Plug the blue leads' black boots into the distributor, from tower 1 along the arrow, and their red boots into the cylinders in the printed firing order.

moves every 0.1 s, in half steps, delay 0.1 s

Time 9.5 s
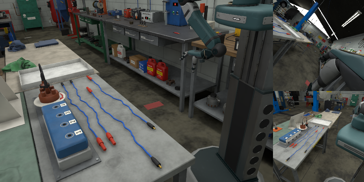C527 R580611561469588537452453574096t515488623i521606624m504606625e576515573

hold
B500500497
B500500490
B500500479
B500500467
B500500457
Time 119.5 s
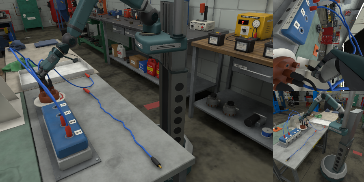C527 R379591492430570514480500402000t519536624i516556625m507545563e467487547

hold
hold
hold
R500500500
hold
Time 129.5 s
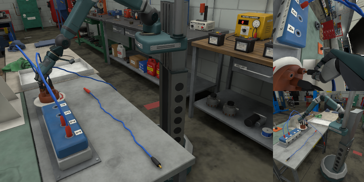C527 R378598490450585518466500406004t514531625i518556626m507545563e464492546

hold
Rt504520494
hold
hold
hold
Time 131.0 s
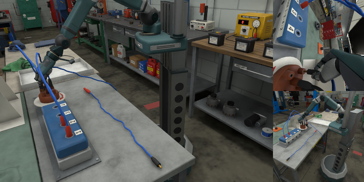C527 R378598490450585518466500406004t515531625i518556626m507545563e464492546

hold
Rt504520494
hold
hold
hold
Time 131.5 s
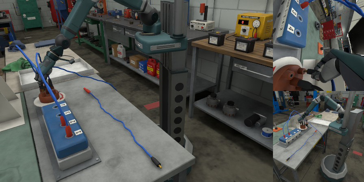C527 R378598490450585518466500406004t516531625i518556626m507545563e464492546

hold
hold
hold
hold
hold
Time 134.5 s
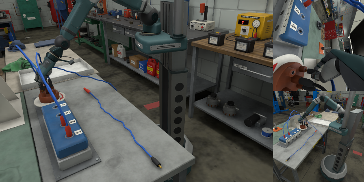C527 R377600491449584520468502405004t516531625i518556626m507545563e463493546

Rt503526490i502476489
Rt504529488i502473486
Rt505532487i501470484
R502508502502500498500t507535484i504468482
Rt508537483i506468482
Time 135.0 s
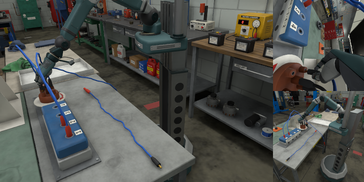C527 R377601491449584519468502405003t513532625i517555626m507545563e463494545

hold
R498506502
hold
hold
hold
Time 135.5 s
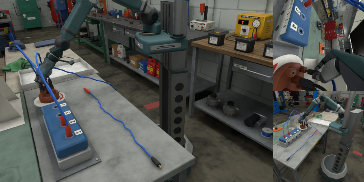C527 R377601491449584520468503405003t513532625i516555626m507545563e463494545

hold
hold
hold
hold
hold
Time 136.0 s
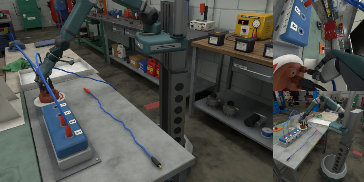C527 R377601491449584520468503405003t513532625i516555626m507545563e463494545

hold
hold
hold
hold
R502498500
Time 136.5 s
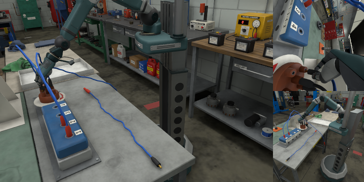C527 R377601491449584520468503405003t513532625i516555626m507545563e463494545

R504490501
R502486500t507534485i506471485
R502488500500500500500t506527490i504477490m500500499
Rt505520494i503485494
Ri503484494
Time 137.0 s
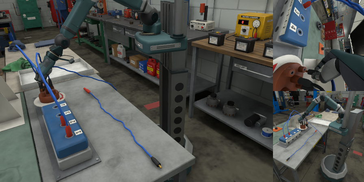C527 R378598491449584520468503405003t515532625i516555626m507545563e464492546

hold
Rt501519494i502482493
hold
hold
hold
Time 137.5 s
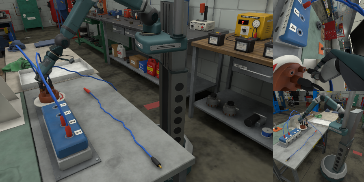C527 R378598491449584520468503405004t518532625i518556626m507545562e464492546

hold
Rt499519494m500500501
hold
hold
R500498500
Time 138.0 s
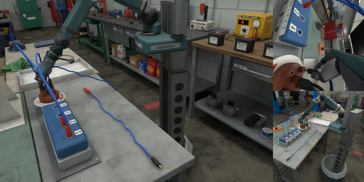C527 R378598491449584520468503405004t517532625i518556626m507545562e464492546

R500498498502498498500
R500502498509496495500
R502508498511494493500
R502510498
R500510500
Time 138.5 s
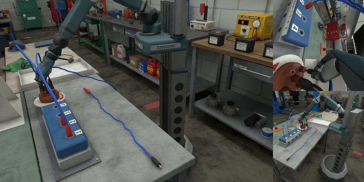C527 R378599490451584522471508405004t517532625i518556626m507545563e464493545

R500512500
R500510500
hold
R500504502t500522492i502479491
R500504502t501526490i503475488
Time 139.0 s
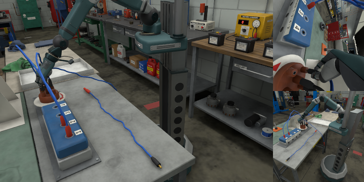C527 R378601490451584522471509405004t516532625i518556626m507545563e463494545

R500504502500500498500t501529488i504472486
Rt502532486i506470484
Rt503535484i507468482
Rt503536483i507467481
hold
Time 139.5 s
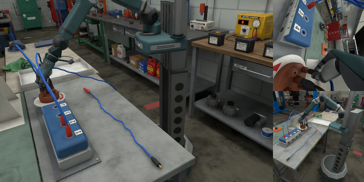C527 R378601490451584523471509405003t516532625i516555626m507545563e463494545

hold
hold
R496504499t503539481i508464478
R494508497t504541479i509462476
R498514500t504541478i509461475
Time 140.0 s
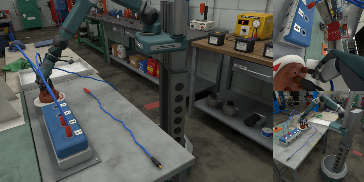C527 R378601490451584523471509405002t515533625i516555626m507545563e463495545

R499520504
R501524506
R499524506
R501530506
R499534506
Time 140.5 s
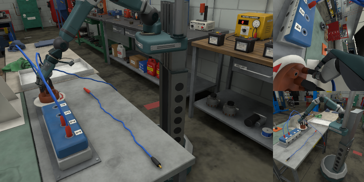C527 R378603490451584522471508405002t513533624i516555626m507545563e462496544

R499534508
R497528506
R493514503
R492496501
R492492501
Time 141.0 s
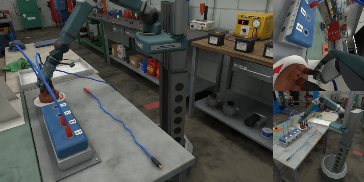C527 R378605490451584522471508405001t510533624i516553625m507545563e462497544

R494492501
R494492501t508542478i508464476
hold
hold
hold
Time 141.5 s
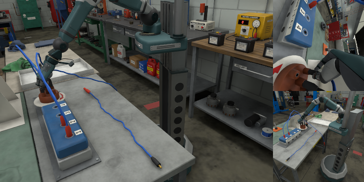C527 R378605490452585523471509405001t512532625i517553625m507545563e462497544

hold
R494496501t503523492i503480491
Rt499500500i500499500
R493498503t500498500i499502500
Rt500496499i499504499
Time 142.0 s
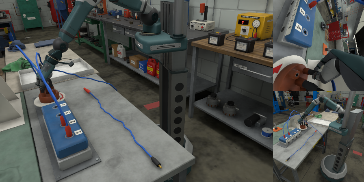C527 R378604490452585523471509405002t512532625i518553625m507545563e462497544

Rt501493499i498511499m500500502
R498496502t502494499i498514499m500498506
R502486498t503496499m500499504
R505470495t502501500i499504501m500499507
R507454493500498500500t501503500
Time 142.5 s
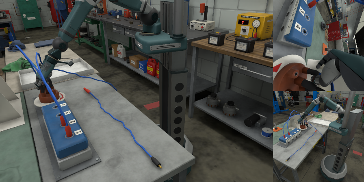C527 R377603490452584523471509405017t514523624i515567624m507544567e462496544

R509444491i500498501m499500505
R511438492500498500500m499500503
R511440493500498500500
R507452495t499501501m500500502
R505468497
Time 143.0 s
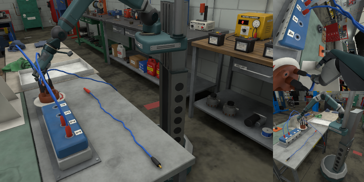C527 R380589487451584522473509404014t516526624i515567626m506543573e468487546

R500484498t500501500
hold
hold
hold
R518500499502496500500t500495500i500504500
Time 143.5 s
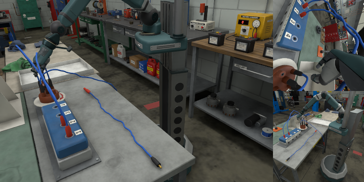C527 R380584487451585521473509404013t515527624i515567626m506543574e469485547

R538500499502492500500t500487500i500512500
R561498511506490501500
R581500524510486499500
R594500534512482500500
R599502540512482500500
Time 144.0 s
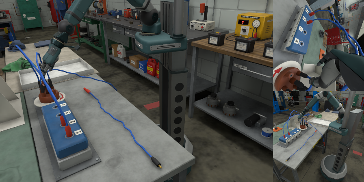C527 R390584488449583521479512403029t515516624i515578626m506544574e475479549

R599508542512482500500
R599518544510484499500
R594530546508486499500
R589538545506488499500
R577542543504492499500
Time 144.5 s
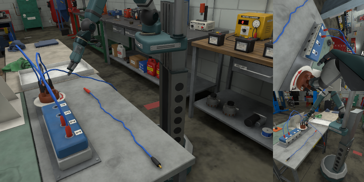C527 R419588501445581521496522403032t515514624i515579626m506544574e487468554

R567544538502494498500
R558544533
R552544532500496500500
R550542531500496500500
R548540529
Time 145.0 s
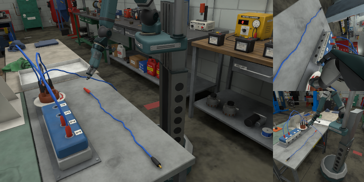C527 R436598510444580519501524403032t515514624i515579626m506544574e489468553

R537530521500498498500
R526520514
R515510508500498500500
R506504503
R502502502
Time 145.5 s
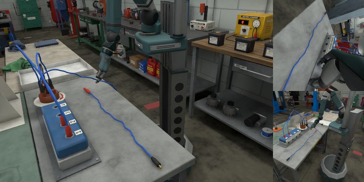C527 R446607516443580518503524403032t515514624i515579626m506544574e487470550

hold
hold
R500500500
R502502502
R505506511505498497500
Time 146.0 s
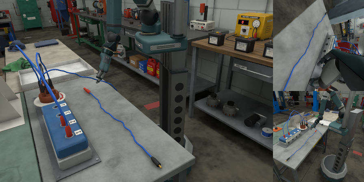C527 R446607516443580518504524403032t515514624i515579626m506544574e487470550

R507510521511496495500
R509514536515496492500
R513520548520494491500
R516524555524492489500
R516524557524492487500
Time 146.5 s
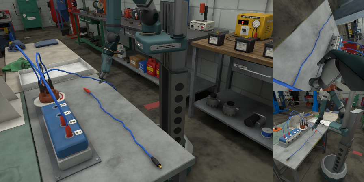C527 R449610524446581525508534406032t515514624i515579626m506544574e486470551

R514524555522494487500
R513522550520494487500
R509516538514496490500
R505510525509498493500
R504504515
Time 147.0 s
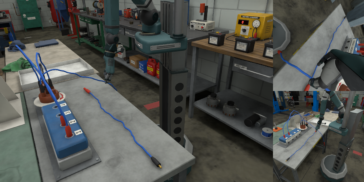C527 R453616537453580537518549415032t515514624i515579626m506544574e482472552

R501502506502500498500
hold
R500500502
hold
hold
hold
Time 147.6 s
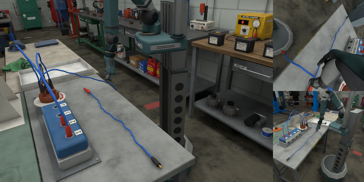C527 R453617539455580538520551416032t515514624i515579626m506544574e481472553

R503514508500502500500t500506500i500495500
R506528517500506500500
R507540525498510498500i500494500
R506546529498512498500t500504500i500494500
R501542524500510500500t500504500i500494500
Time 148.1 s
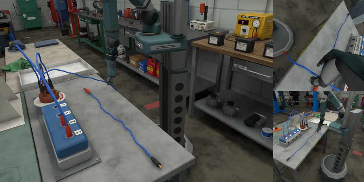C527 R455624544458581541515551415024t515520624i515574626m506544574e476476551

R493530517500508500500i500493499
R493516509t500504500i500493499
Rt500504500i500494500
Rt500504500
Rt500504500i500496500
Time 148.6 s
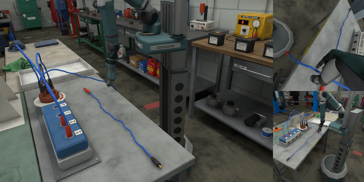C527 R454629547460581542512551414015t515524624i515565625m506543574e470483549

Rt500504500i501494500
Rt500504500
Rt500505500i501495500
Ri500494500
Rt499504500i500495500
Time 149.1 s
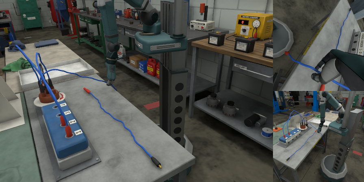C527 R454629547460581542512551414004t516531624i516558626m506544574e470483549

Rt499505500i500494500
Rt500505500i501494499
Rt500505500i501494499
Rt500507499i501494498
R500498500t500508499i500496499
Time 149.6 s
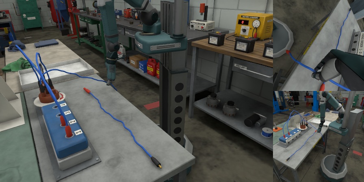C527 R454629547460581542512551414000t515534625i516553626m506544574e470483549

R497486493t501507498i501495498
R492470485498500502500t501512497i502490497m500500498
R485452476t502514495i503485494m500500497
R482438469498498502500t501514496i502485495
R479432463495498503500m500500497
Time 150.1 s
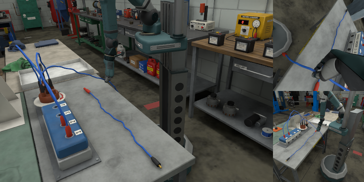C527 R452621543459581541511549414000t516536625i517554626m506544572e475477551

R476430458495500503500m500500497
R474430456495500503500m500500497
R474430456495500503500m500500497
R474436456496502501500m500500497
R476444458496502501500m500500497
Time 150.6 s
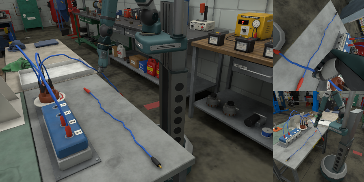C527 R445602531456582537510546412000t515535625i516553626m506544568e489465559

R482460469496500501500m500500497
R489474480m500500497
R493486489
R497494493m500501498
R498498498
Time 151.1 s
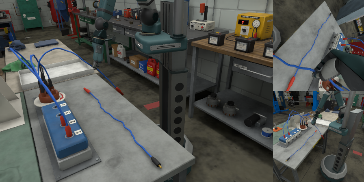C527 R441594525456582536510544411000t515535625i516553626m506544564e494462561

hold
R500500500
hold
hold
hold
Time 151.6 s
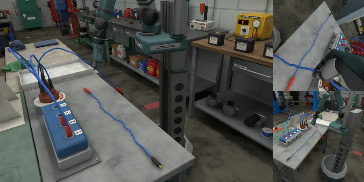C527 R441594524456582536510544411000t515535625i516553626m506545563e494462561

hold
hold
R497486492498500502500
R497470481495500503500
R496454471493500505500
R493442463491500507500
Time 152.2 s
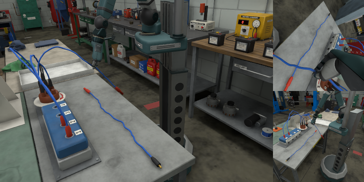C527 R441592523455582535509543410000t515535625i516553626m506545563e496461562

R492438458489502507500
R494438457487504504500
R495440451486506502500
R498446445484510500500
R503454438480516495500
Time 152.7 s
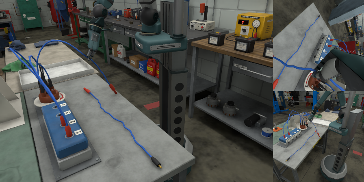C527 R439576512452583527505534406000t515535625i516553626m506545563e504457567

R505464434479520493500
R508474432479522491500
R509482435478524487500
R511486437478526487500
R513490439478526485500
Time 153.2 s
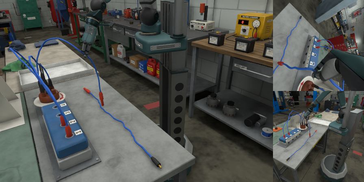C527 R440566493463591519488515402000t515535625i516553626m506545563e505458565

R513492439480526485500
R513494439480524485500
R512498441480524483500
R512502443480524483500
R512506443480524481500
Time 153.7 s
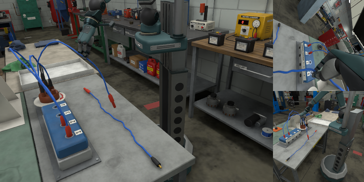C527 R444564478478597509468501405000t515535625i516553626m506545563e503460559

R512508443482524481500
R512512443483524479500
R512516445483526479500
R512518447483524479500
R512518447483524479500
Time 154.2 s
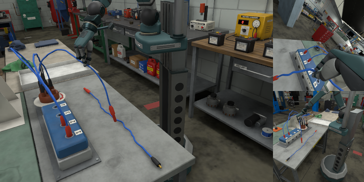C527 R447567463497600496446495416000t515535625i516553626m506545563e500465550

R512518447485524480500
R512518447485524480500
R511518453486522482500
R509514463488518484500
R508510475492512489500
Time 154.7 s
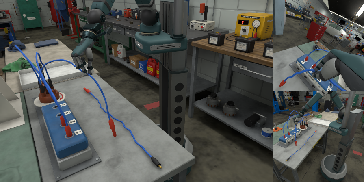C527 R451572446515597479426497433000t515535625i516553626m506545563e497471541

R504504484495508493500
R503502492
R503502496498502498500
hold
hold
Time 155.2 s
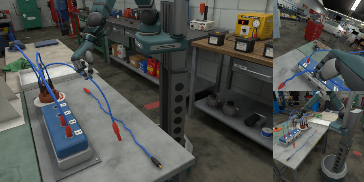C527 R452574442519594473421499439000t515535625i516553626m506545563e497473538

hold
hold
hold
hold
hold
